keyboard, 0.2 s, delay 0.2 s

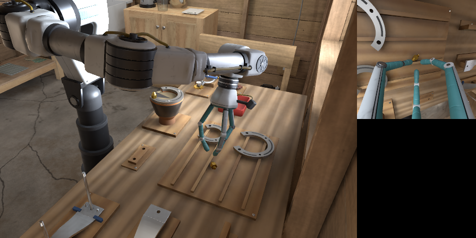R 116 569 707, -15 95 -28, -80 -29 -53, 27, tips 0 -20 199, 17 10 199, -17 10 199. Camera 630, 0 54 84, 100 -1 0

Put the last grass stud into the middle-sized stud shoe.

> f1 s1 x1
